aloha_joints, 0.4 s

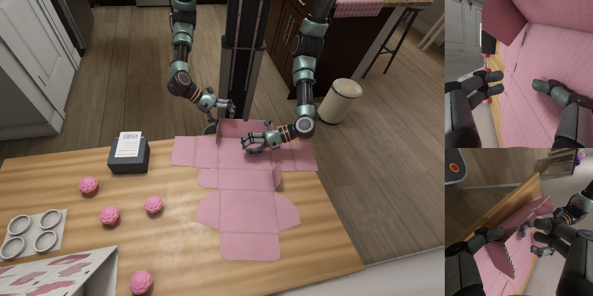R joints -24 5 102 61 -74 -94, 301 -73 863, 15 80 -58, 10 57 82, 44, tips 0 -31 129, 12 30 131, -12 30 131. L joints 4 -5 64 60 -73 -96, 421 -13 827, 8 -88 -47, -22 44 -87, 42, tips 0 29 128, 12 -30 131, -12 -30 131. Torso joints 851. Base. Camera 913 -143 1506, -59 6 -81, 1 100 6
[0.070, -0.093, 1.112, 1.051, -1.276, -1.676, 0.33, 0.000, 0.029, 0.128, 0.012, -0.030, 0.131, -0.012, -0.030, 0.131, -0.421, 0.082, 1.772, 1.066, -1.283, -1.643, 0.35, 0.000, -0.031, 0.129, 0.012, 0.030, 0.131, -0.012, 0.030, 0.131, 0.851, 0.000, 0.000, 0.000]

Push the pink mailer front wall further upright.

[0.086, -0.086, 1.054, 1.087, -1.266, -1.728, 0.43, 0.000, 0.041, 0.130, 0.012, -0.030, 0.131, -0.012, -0.030, 0.131, -0.340, 0.083, 1.747, 1.057, -1.318, -1.594, 0.35, 0.000, -0.031, 0.129, 0.012, 0.030, 0.130, -0.012, 0.030, 0.131, 0.850, 0.000, 0.000, 0.000]
